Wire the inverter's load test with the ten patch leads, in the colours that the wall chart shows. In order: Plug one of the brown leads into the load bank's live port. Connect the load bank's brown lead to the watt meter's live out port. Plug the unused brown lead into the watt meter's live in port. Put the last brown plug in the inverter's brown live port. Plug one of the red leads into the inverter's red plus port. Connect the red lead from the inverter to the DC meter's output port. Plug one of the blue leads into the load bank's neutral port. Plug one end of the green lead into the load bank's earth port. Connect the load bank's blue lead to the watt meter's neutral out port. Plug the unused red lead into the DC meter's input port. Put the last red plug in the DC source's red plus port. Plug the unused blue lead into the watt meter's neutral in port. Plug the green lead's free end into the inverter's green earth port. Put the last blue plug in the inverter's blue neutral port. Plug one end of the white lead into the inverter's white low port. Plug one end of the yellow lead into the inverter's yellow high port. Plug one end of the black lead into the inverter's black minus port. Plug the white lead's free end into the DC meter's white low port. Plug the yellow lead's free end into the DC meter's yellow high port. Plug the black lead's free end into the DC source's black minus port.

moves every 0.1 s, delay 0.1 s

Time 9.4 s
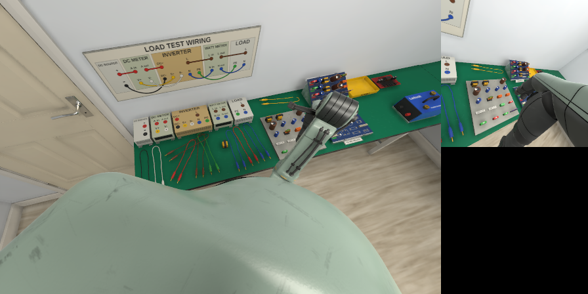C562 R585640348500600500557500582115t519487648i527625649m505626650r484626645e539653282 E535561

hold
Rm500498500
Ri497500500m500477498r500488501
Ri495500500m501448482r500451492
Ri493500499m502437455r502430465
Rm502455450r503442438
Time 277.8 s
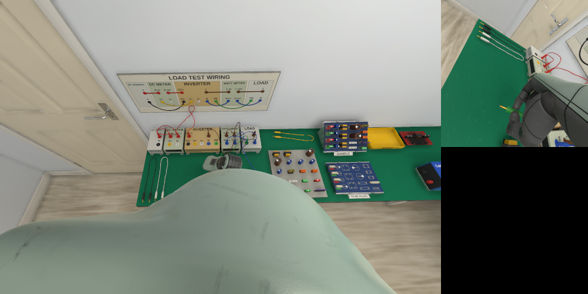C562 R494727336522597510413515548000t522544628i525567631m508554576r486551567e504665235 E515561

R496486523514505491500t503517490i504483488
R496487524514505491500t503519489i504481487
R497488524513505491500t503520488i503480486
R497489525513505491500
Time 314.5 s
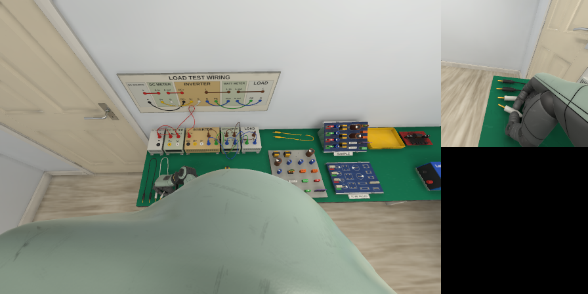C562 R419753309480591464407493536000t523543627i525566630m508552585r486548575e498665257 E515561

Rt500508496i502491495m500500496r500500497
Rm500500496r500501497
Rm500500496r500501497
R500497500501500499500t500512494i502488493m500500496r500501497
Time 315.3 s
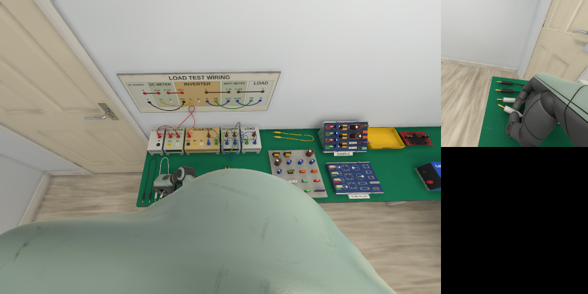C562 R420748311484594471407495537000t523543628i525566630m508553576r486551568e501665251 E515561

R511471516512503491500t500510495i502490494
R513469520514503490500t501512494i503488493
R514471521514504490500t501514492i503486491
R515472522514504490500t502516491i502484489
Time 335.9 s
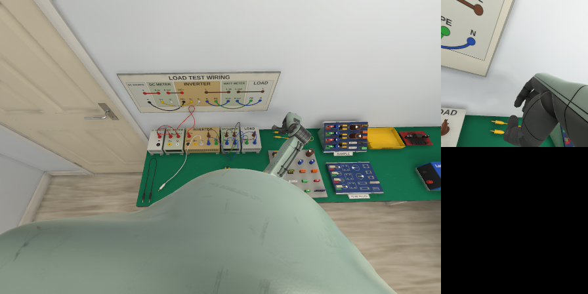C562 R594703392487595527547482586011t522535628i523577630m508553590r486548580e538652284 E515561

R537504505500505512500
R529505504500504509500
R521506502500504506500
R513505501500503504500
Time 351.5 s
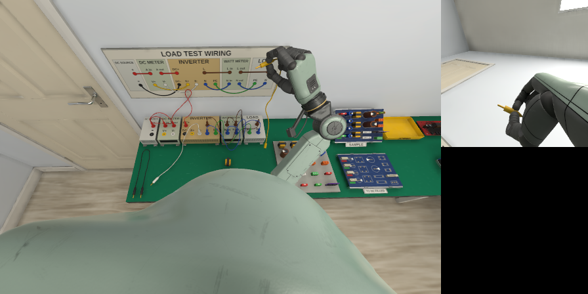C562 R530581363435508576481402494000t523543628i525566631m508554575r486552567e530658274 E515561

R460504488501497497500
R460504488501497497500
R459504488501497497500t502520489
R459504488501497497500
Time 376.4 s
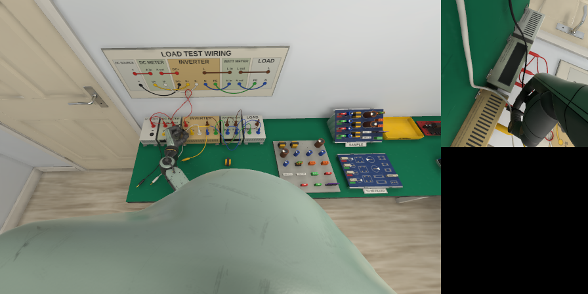C562 R452703386560528575422499563000t520548628i524570631m508554575r486552567e494664259 E515561

R504513497
R504511498
hold
hold
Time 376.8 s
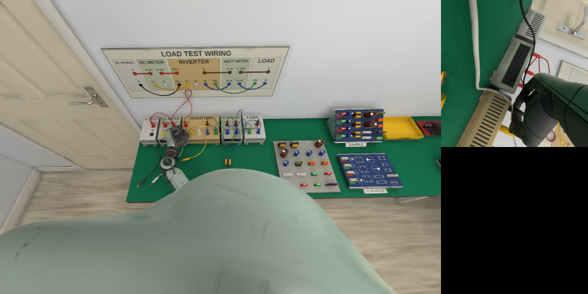C562 R452704386560528575422499563000t519549628i524571631m508554575r486552567e494664259 E515561

hold
hold
R502505499500500499500t507523485m500500501r500499501
R501501500t506513492i504483490m500499505r500498505
Rt504499499i501496497m500501508r500497508
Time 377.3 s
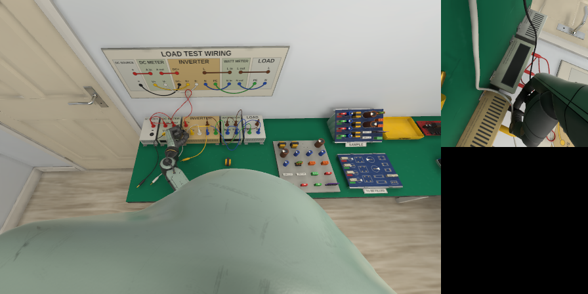C562 R452704385560528575422499563000t519548628i524570631m508554577r487551569e494664259 E515561

R501501500t503491500i500503499m500499511r500499506
R501501499500500500500t503491501i500504500r500499507
Rt501491501i499504500r500499506
Rt500497500m500500502r500499504
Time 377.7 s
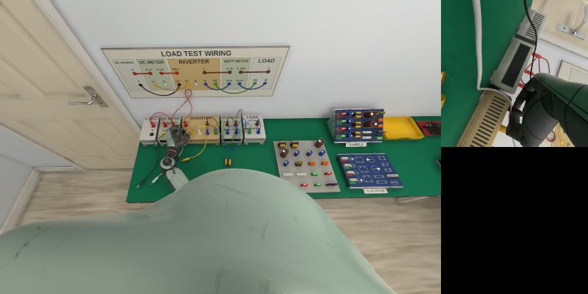C562 R452704385560528575422499563004t523540628i524573630m508553588r487549577e495664259 E515561

Rm500500502
R498499498t500501500i500499500
R496498495
R492494490
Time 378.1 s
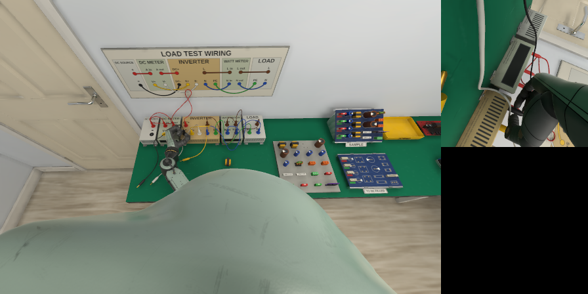C562 R452704384560528575422499562006t522538628i524574630m508553590r487548580e495664258 E515561

R489490486
R487483483497499502500t500501500
R487479483493499505500
R489479485489499507500
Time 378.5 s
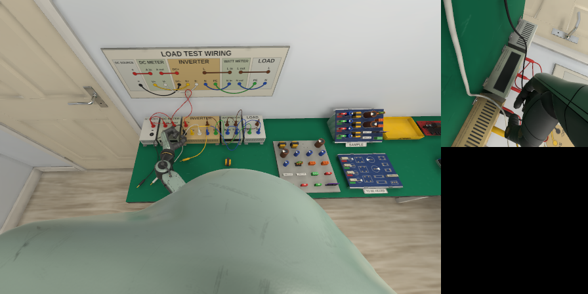C562 R447698378558531575421499562005t523539628i524574630m508553590r487548580e496665255 E515561

R490480488487499509500
R490482488486499510500
R490483487485499510500
R489485486485499510500
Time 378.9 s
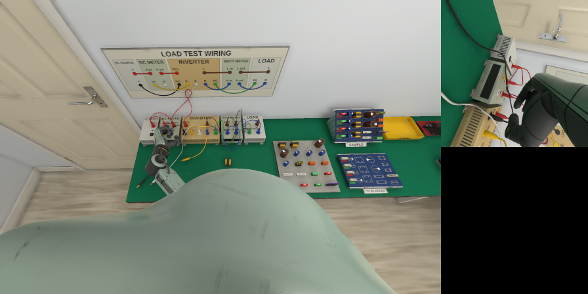C562 R442691371551554567420501560004t523539628i524574630m508553590r487548580e496665254 E515561

R488487486485499510500
R488491485485499510500
R487494483485499510500
R487497483486499510500
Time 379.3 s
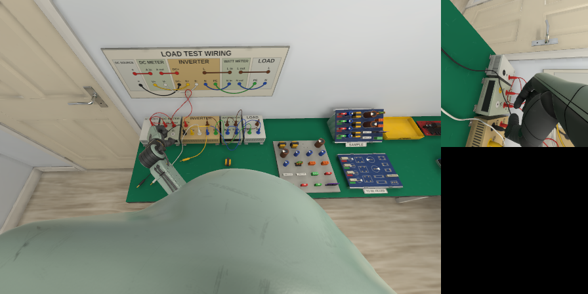C562 R436687364540574554418502558004t523539628i524574630m508553590r487548580e494664257 E515561

R487499483486499510500
R487502483485499510500
R488504483485499510500
R488506483485498510500
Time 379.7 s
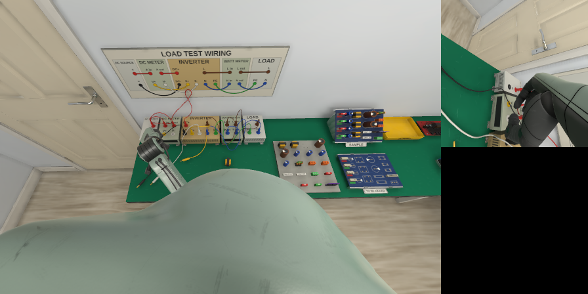C562 R428688354524591534417501555004t523539628i524574630m508553590r487548580e493664259 E515561

R487507484485498510500
R487508484485499510500
R488510484485499510500
R489511484485499510500
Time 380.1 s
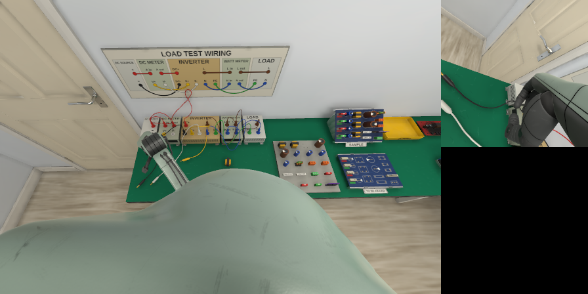C562 R422691346511598516415501553004t523539628i524574630m508553590r487548580e493664261 E515561

R488512484485499510500
R489513485486498510500
R489513485486498510500
R489515485485499510500
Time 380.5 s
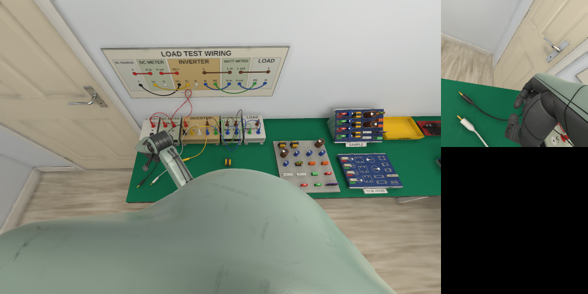C562 R416697338496600494414500551004t523539628i524574630m508553590r487548580e494664262 E515561

R489516486485499510500
R491514489488499509500
R494513492490499508500
R496511494492499506500
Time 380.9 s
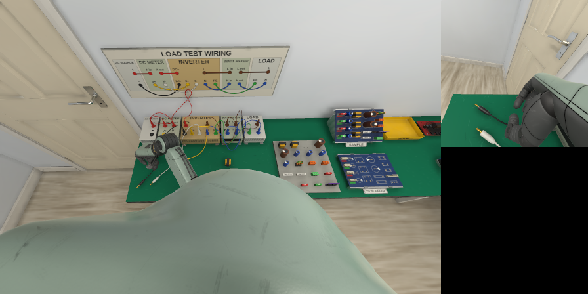C562 R411703332482595473413498549004t523539628i524574630m508553590r487548580e494663263 E515561

R498509497495500504500
R499505499497500502500
hold
hold
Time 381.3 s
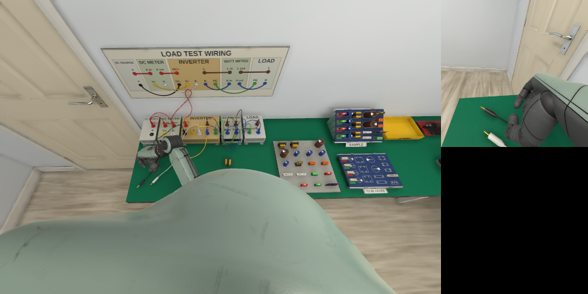C562 R410706330478591466413497549004t523539628i524574630m508553590r487548580e494663264 E515561

hold
R505506492
R510513485
R513519481500501501500
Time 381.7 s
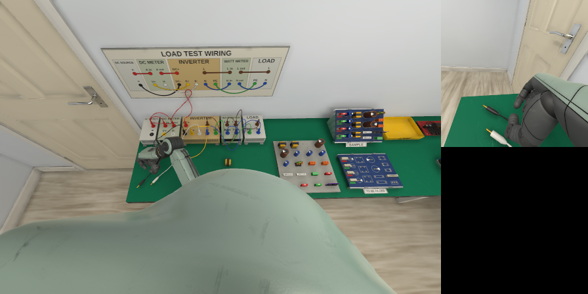C562 R413710326477591466413497549004t523539628i524574630m508553590r487548580e496664261 E515561

R512523482
R509524487500501500500
R505522493
R502517497
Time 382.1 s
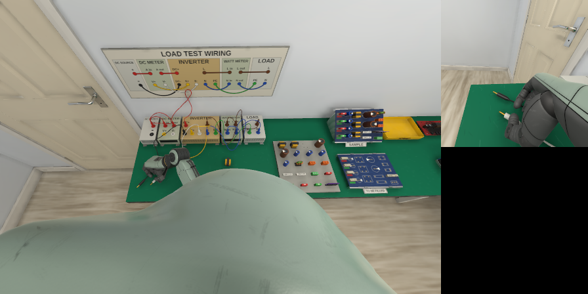C562 R416719321477591466414496550004t523539628i524574630m508553590r487548580e500665254 E515561

R500512499
R500508500
R500505500
hold
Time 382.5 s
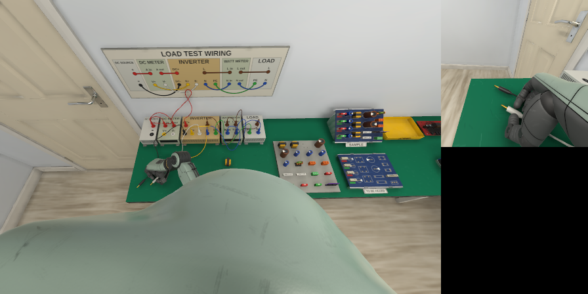C562 R416723321477591466414496550004t523539628i524574630m508553590r487548580e500665254 E515561

hold
Ri500499500
Rt500504500i501495500
hold
Ri500495500
Rt499499500i499500500
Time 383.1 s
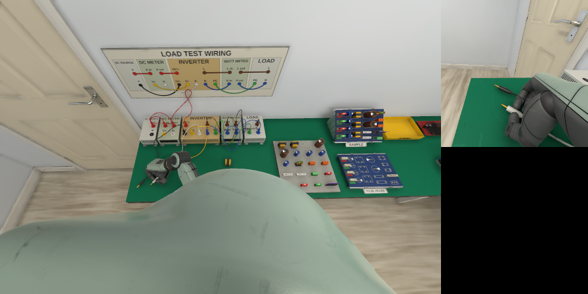C562 R416723321477591467414496550000t523542628i524569631m508553590r487548580e500665254 E515561

Rt500506497i501493496m500500498r500500499
Rt501515492i503485491m500499496r500500496
Rt503521488i504480487
Rt503518490i504483489m500500496r500500496
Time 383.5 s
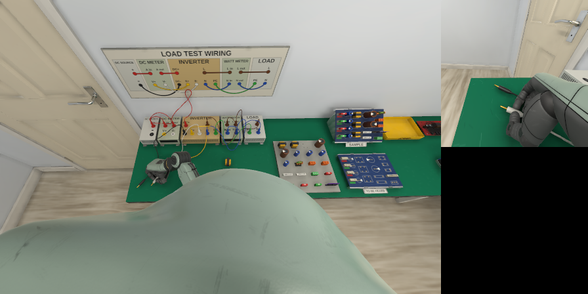C562 R416723321477591467414496550000t522544627i525567630m508552586r487548576e500665254 E515561

Rt502516493i503485492m500500496r500500497
Rt501511495i502488494m500500496r500500497
Rt501508496i502491495m500500496r500501497
Rm500500496r500501497
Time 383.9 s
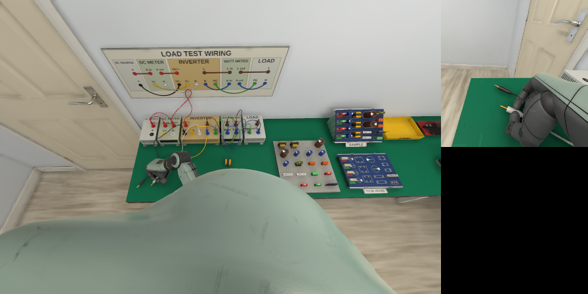C562 R416723321477591467414496550000t522544628i525567630m508552581r487549572e500665254 E515561

R500500501m500500496r500501497
R500493501502501499500m500500497r500501497
R501486502504501497500m500501498
R501482505507501495500
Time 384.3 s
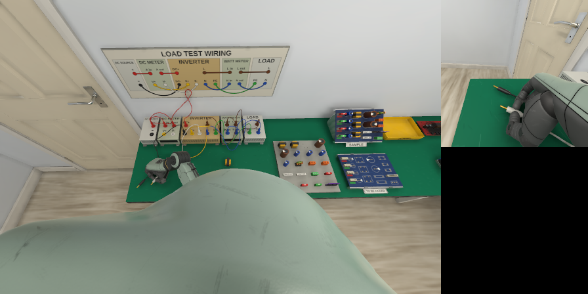C562 R417720321478593470414497551000t522544627i525567630m508552577r487550569e500665253 E515561

R501479508509501494500t502511495i502489494m500502499r500502499
R503478511512501492500t502513494i502487493
R504477514514501490500t502515492i502485491
R504476516514502489500t503517491i503483489
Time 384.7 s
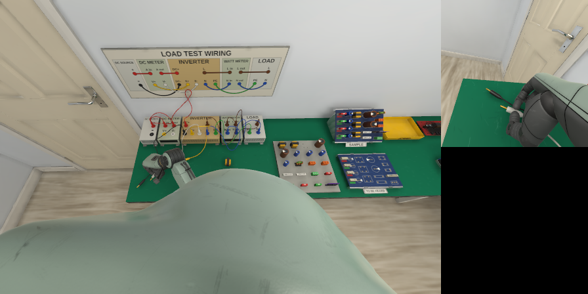C562 R418711327490599487415498552000t522544628i525567630m508554576r487552568e500665252 E515561

R503476517514502489500t503519489i503481487
R503477517514501489500t503520488i502480486
R504478517514501490500
R505479518515501490500
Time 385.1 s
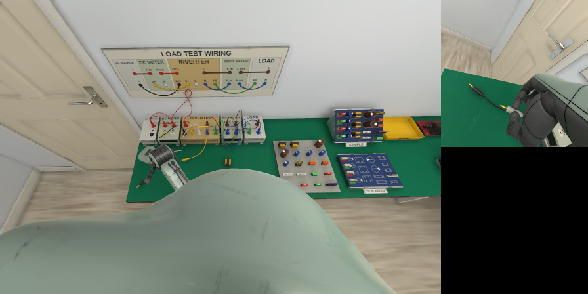C562 R421700336506599509416500554000t522544628i526567630m508554576r487552568e498665254 E515561

R505480519515502489500t503517491i502483489m500500499r500500499
R505482521515502489500t503513494i502487492m500500498r500501498
R505485522514501489500t502510495i501489493
R505487523514501489500i499490494
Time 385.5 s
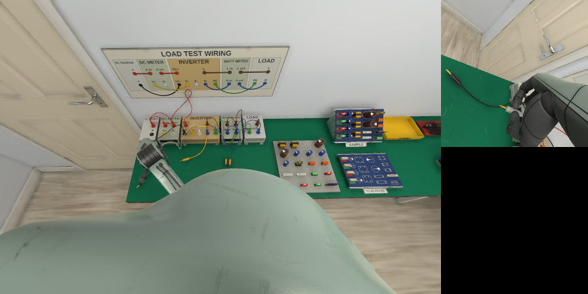C562 R424692346522593530417501556000t523544628i528567630m508554574r487553566e495664256 E515561

R506488524515502490500t502509496i498491495m500500501r500499501
R506491525515502490500t502510495i501490494
R507493525515501489500t503512494i503488493
R507495526515501489500t503515492i503486491
